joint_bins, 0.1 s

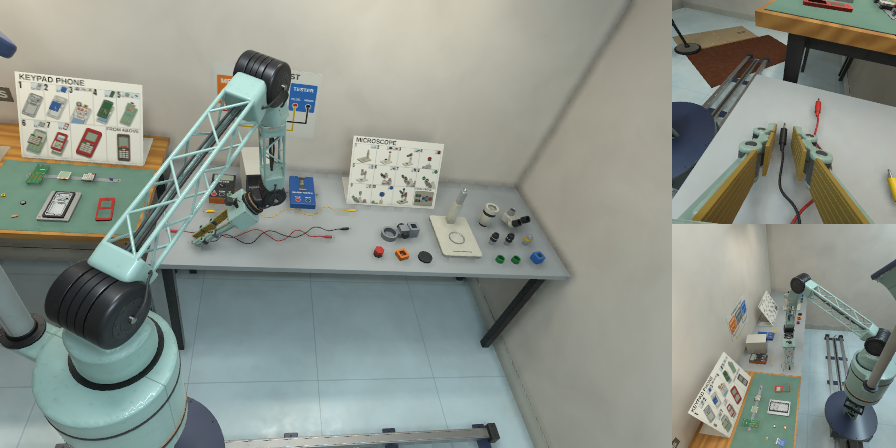R joints 3 63 108 47 55 8, 601 169 748, -43 62 -66, 82 57 0, 26. Torso joints 149. Base. Camera -311 -485 1940, 72 13 -69, 34 -93 17

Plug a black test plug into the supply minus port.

128 128 128 128 128 128 0 128 128 128 128
